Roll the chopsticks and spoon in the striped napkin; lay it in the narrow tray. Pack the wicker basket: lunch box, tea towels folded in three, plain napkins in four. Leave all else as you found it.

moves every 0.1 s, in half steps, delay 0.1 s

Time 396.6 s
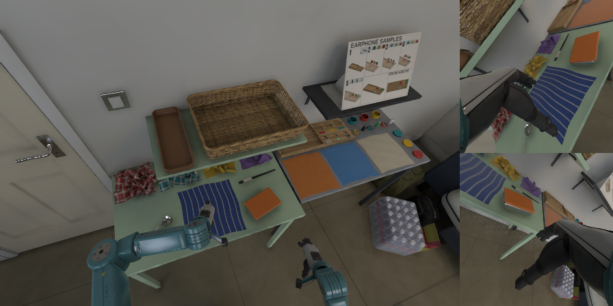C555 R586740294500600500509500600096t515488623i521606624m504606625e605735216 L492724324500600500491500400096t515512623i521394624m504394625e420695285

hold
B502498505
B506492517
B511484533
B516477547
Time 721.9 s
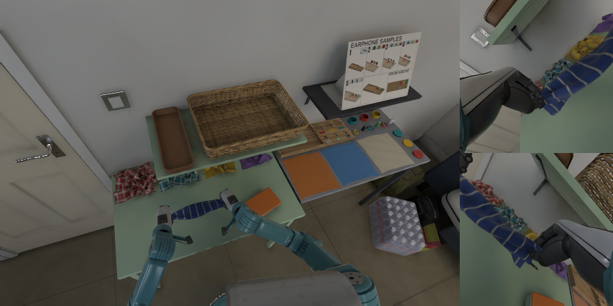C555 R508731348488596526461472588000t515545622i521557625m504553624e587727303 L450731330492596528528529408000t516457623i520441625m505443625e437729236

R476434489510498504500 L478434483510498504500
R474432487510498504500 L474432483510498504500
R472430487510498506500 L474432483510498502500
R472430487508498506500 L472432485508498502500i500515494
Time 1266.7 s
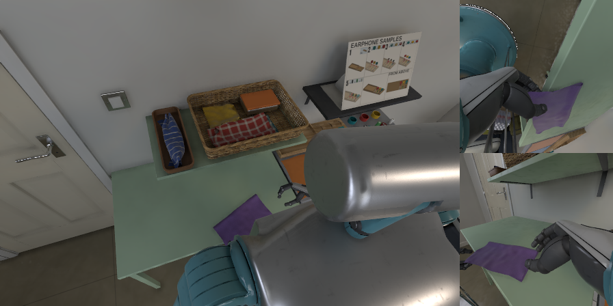C555 R578748359434565464438480576030t515524624i521570625m504569625e658665336 L516774314526500597495400501019t515470624i521436625m504437626e481686245

L500504500t500496500i500504500
L500504500t500497499i500502499m500502499
L500504500t501489497i499507498m500504498
L500504500t500497500i500504500m500505500
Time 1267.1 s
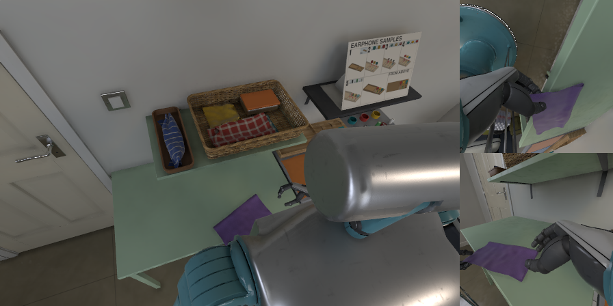C555 R578748359434565464438480576030t515524624i521570625m504569625e658665336 L516775314526500597495400501009t516465624i521440625m504442625e482686246

L500504500i500501501m500504501
L500504500t499501502i500501501m500503501
L500504500t499498501i500503501m500505500
Lt500496500i500504500m500505499
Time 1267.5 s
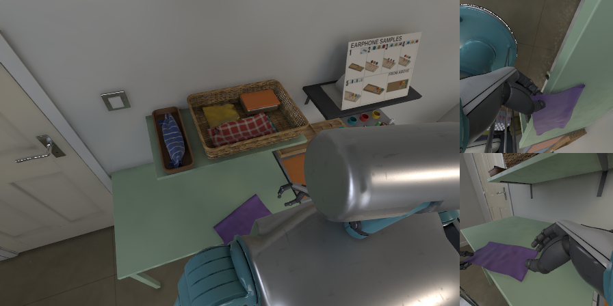C555 R578748359434565464438480576030t515524624i521570625m504569625e658665336 L516776314526500597495400501002t515462624i521444625m504447626e482686247

Lt500495500i500505500m500506500
Lt500493499i500507499
Lt500497499
Lt500491497m500504497
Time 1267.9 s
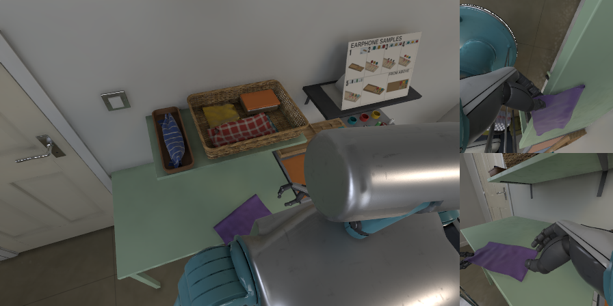C555 R578748359434565464438480576030t515524624i521570625m504569625e658665336 L516776314526500597495400501000t515463626i521447626m504450627e482686247

Lt501480494i499511496m500508496
Lt503471488i498516492m501510494
Lt503468486i498519491m501512494
Lt503468486i497519491
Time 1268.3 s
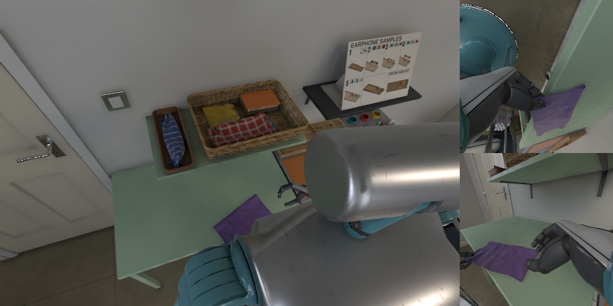C555 R578748359434565464438480576030t515524624i521570625m504569625e658665336 L516776314526500597495400501000t516462626i522448626m505450627e482686247

hold
hold
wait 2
R502496502 L500488500496504508500
R506492504498500500500 L500478500492508516500
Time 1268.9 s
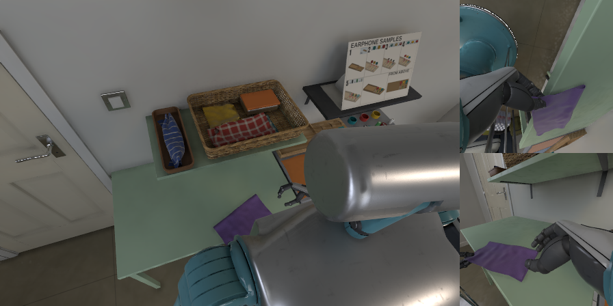C555 R578748359434565464438480576030t515524624i521570625m504569625e658665336 L516776314526500597495400501000t516462626i522448626m508450627e482686247

R508490504496500502500 L498472502492512518500
R506490504496498502500 L500472504492512518500
R506490504 L500474504494510516500
R506490504498500502500 L506474508496510514500
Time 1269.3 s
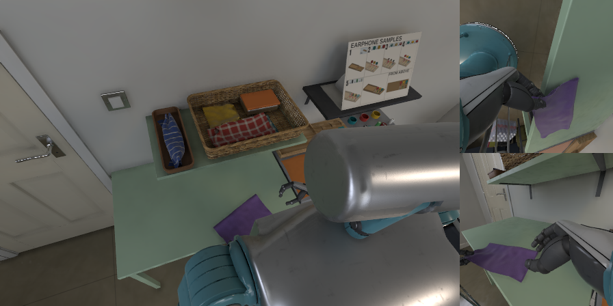C555 R579746360433564462438481576030t515524624i521570625m504569625e659664337 L516771314532509594508401507000t516462626i522448626m508450627e483684236

R506490504496500502500m500501500 L504472510496510514500e623488445
R504488504 L498470502496510516500e645482459
R504486504498500500500 L492474496492512520500e616480477
R504486504496500502500 L492472500497516522500
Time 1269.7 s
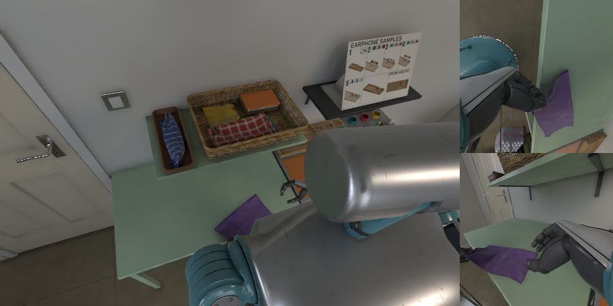C555 R580743361433563461438481576030t515524624i521570625m504570625e660662338 L517765315538516591519402509000t516462626i522448626m508450627e506681225

R502484504t500499500i500501500 L494472506501520522500
R500484504498498502500 L498470510504522520500
R500484504496498500500 L500468514504524520500e494496492
R500484504 L500466518504524520500e490498492
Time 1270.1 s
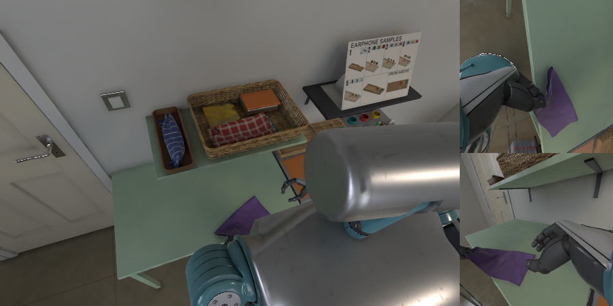C555 R581740362432561459438482576031t515524624i521570625m504570625e662660339 L517760316548523585535407506000t517462626i522448626m508450627e514678223

R500482504496500502500t501499500m500501500 L500466518504524520500e484498494
R500482502496500502500 L500466518504524520500e478500495
R498482502496498502500i500501500 L500464520504524520500e472502497
R498482504496498500500 L503464522504524520500e468504499
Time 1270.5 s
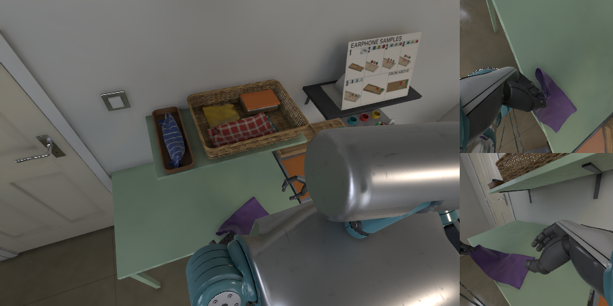C555 R581736362432559457438484577032t515523624i521570625m504571626e663657340 L517753319558529576549413496000t517462626i522448626m508450627e511678221

R498478506496500500500t500499500 L503464524504524520500e464504501
R498478504496500502500 L501464524506524520500e460506505
R498478504496498502500m500501500 L501464524504524520500e460506507
R498478504 L503462522504526520500
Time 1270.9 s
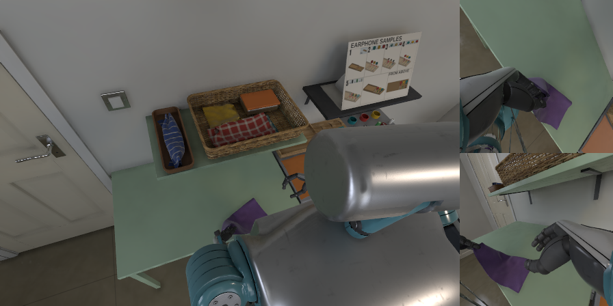C555 R580732363432558455437486577034t515522624i521571625m504571626e665654341 L518745324566536566560421483000t517462626i522448626m508450627e504679221

R500478504496498500500 L501462522504526520500
R498476504 L501462522504524520500
R498476506496500502500t500499500i500501500 L501460524504524520500
R498476506496500502500 L501460522507526522500
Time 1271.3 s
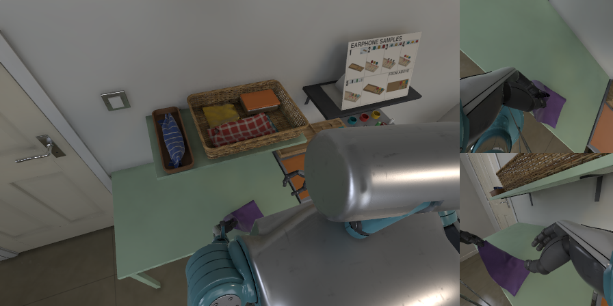C555 R580727364432556453436488576034t515522624i521571625m504572626e666651342 L518737328571545555566432470000t517462626i522448626m508450627e498680224

R496474506 L500460520507526524500
R496474504496498500500 L500460520507526524500
R498472504m500501499 L501460522507526524500
R496472506496498502500 L501460522509526524500
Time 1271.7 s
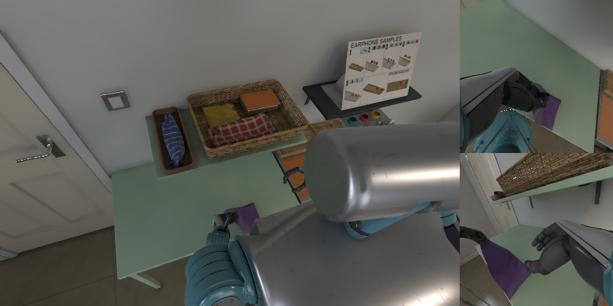C555 R580721365432555451436489576035t515521624i521572625m504572626e667648344 L518729332572555543570445454000t517462626i522448626m508450627e492681227

R496472506496500502500t500499500i500501500m500501500 L501458522509526524500
R496472506496500502500 L501458522507528524500e459506533
R496472506496498500500 L499456522507528524500e457506539
R496470506496498500500 L499456522507526524500e463506539
